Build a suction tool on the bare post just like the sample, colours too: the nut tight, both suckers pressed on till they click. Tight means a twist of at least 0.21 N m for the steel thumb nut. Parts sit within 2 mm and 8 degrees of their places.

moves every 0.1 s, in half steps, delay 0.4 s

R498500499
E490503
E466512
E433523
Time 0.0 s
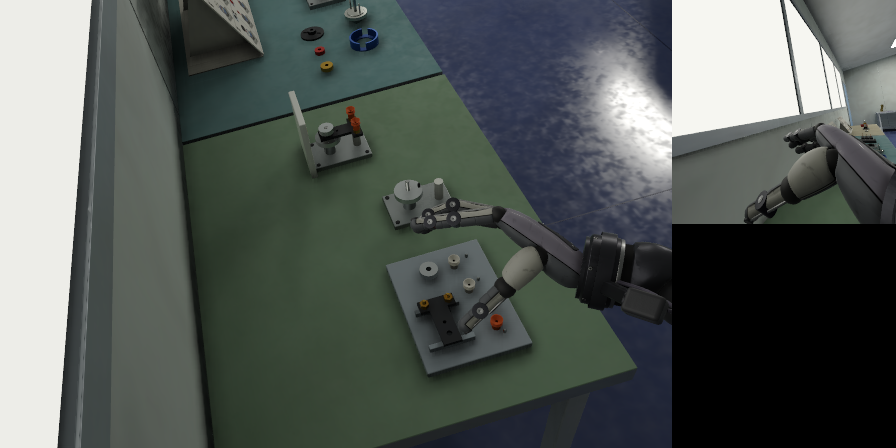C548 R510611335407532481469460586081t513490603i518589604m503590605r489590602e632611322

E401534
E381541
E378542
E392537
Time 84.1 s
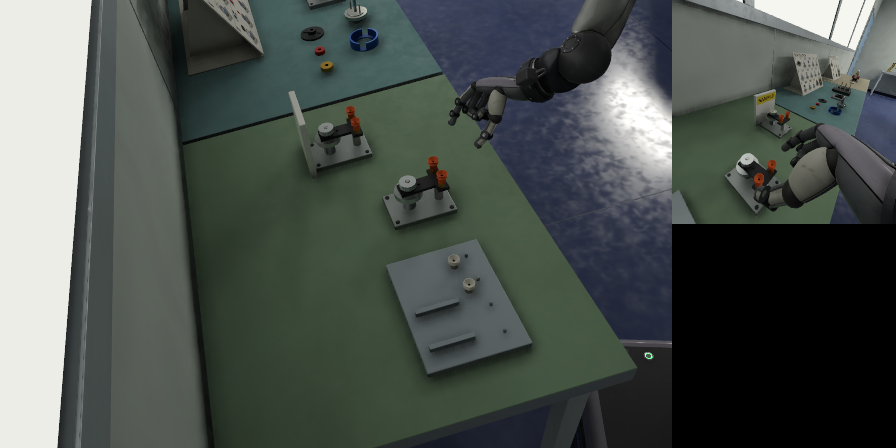C548 R530661440444577469452500588036t513506604i512573605m506536562r492534555e612600485

hold
R500500496
hold
hold
R500500498
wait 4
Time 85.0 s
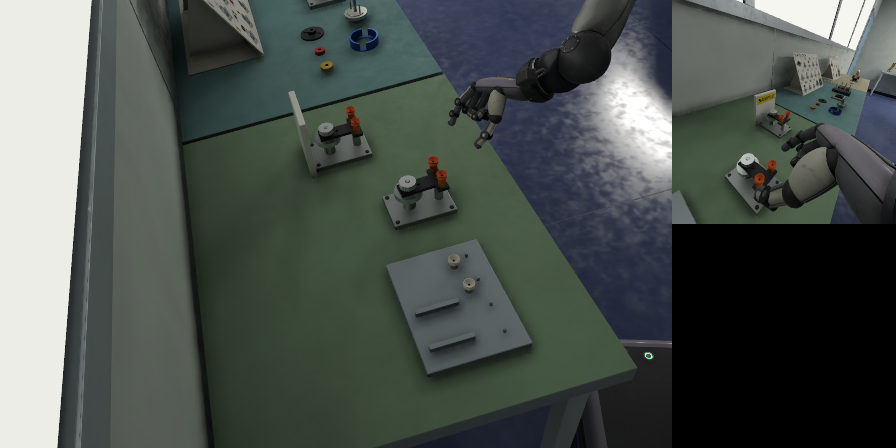C548 R530661440444577469452500588036t513506604i512573605m506536562r492534555e612600485

hold
hold
hold
hold
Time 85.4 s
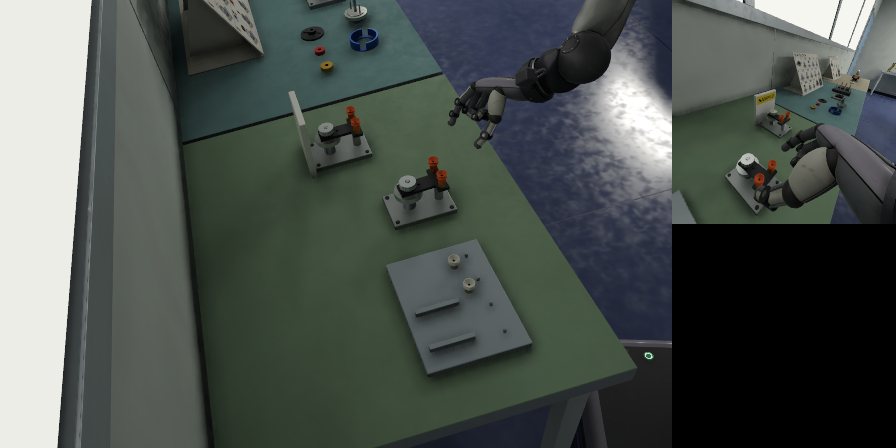C548 R530661440444577469452501588036t513506604i512573605m506536562r492534555e612600485

hold
hold
hold
hold
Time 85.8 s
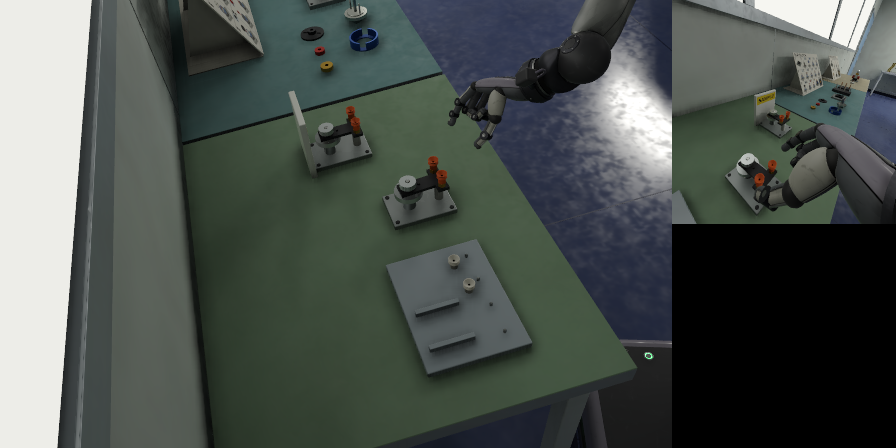C548 R530661440444577469452501588036t513506604i512573605m506536562r492534555e612600485

done
